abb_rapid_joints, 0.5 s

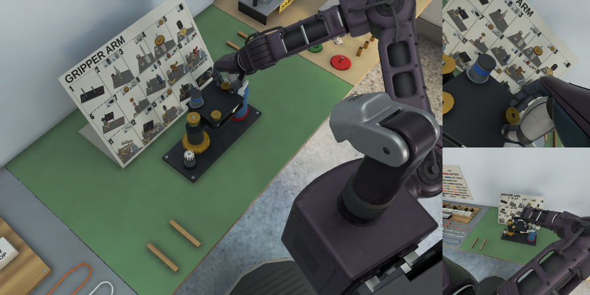R joints 117 29 -126 107 68 -44 72, 540 -48 179, 0 -1 -100, 95 31 0, 27, tips 13 19 104, 20 59 106, 5 59 105, -9 34 50, -18 33 45. Torso joints 605. Base. Camera -76 314 1022, 46 -26 -85, -49 -87 0
MoveAbsJ [116.8,29.1,-126.3,106.5,68.3,-44.2,71.8], vmax, fine, tool0;
g_MoveTo 27.2;
Set_thumb [12.7,19.4,104.4];
Set_index [20.1,59.3,105.7];
Set_middle [5.3,59.0,105.5];
Set_ring [-8.7,34.4,50.4];
Set_little [-18.2,33.4,45.4];
Set_torso [604.9];
Set_base [0.0,0.0,0.0];

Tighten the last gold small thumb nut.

MoveAbsJ [104.0,36.3,-111.0,92.1,110.5,-41.4,-16.2], vmax, fine, tool0;
g_MoveTo 27.1;
Set_thumb [12.6,19.8,104.6];
Set_index [20.1,59.5,105.7];
Set_middle [5.3,59.5,105.6];
Set_ring [-8.6,33.3,54.9];
Set_little [-17.8,32.7,49.7];
